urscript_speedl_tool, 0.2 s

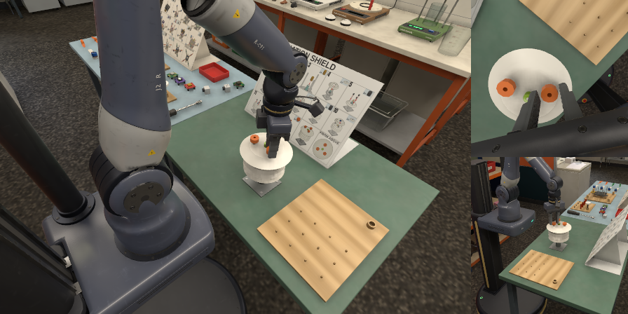R 99 461 475, 0 100 0, 6 0 -100, 31. Base. Camera 644, 1 72 69, 100 -2 0

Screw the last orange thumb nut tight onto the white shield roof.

speedl(in_tool([0.000, 0.000, 0.000, 0.00, 0.00, -0.05]), a=5)
rq_move(182)
set_base([0.000, 0.000, 0.00])
